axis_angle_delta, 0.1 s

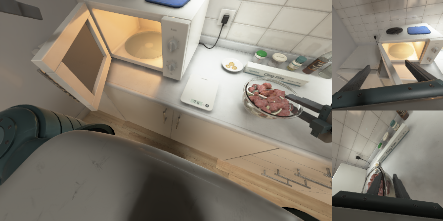R 555 -352 103, 80 37 -47, -26 -49 -83, 38. L 284 513 378, 83 17 -53, 20 -98 -1, 128. Camera 113 25 492, 45 19 -87, 39 -92 0

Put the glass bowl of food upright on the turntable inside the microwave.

right position: -0.4 5.5 1.2; rotation: 0.42 -0.02 0.91 8.6; gripper: 3.5
left position: 0.0 0.0 0.0; rotation: -0.50 -0.85 -0.17 0.1
